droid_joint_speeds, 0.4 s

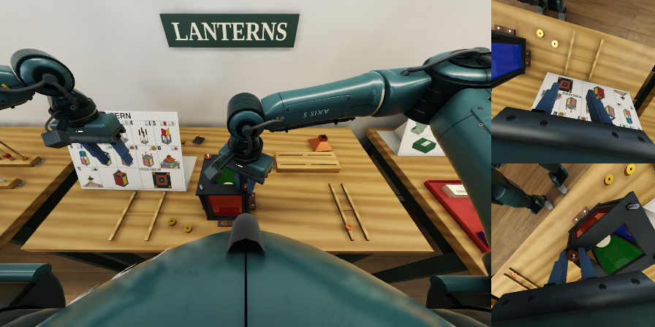R joints 98 16 -99 111 -85 81 -56, 350 1 201, 0 0 -100, 50 86 0, 22. L joints 111 71 -106 112 -82 92 -140, 400 341 250, -2 1 -100, -1 100 1, 52. Torso joints 499. Base. Head 0 49. Camera 108 0 564, 66 0 -75, 0 -100 0

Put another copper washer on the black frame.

[-0.04, -0.01, -0.03, 0.00, -0.05, -0.03, 0.01, 1.00, 0.00, 0.00, 0.00, 0.00, 0.00, 0.00, 0.00, 0.53, 0.000, 0.000, 0.000, 0.000, 0.00, 0.00]
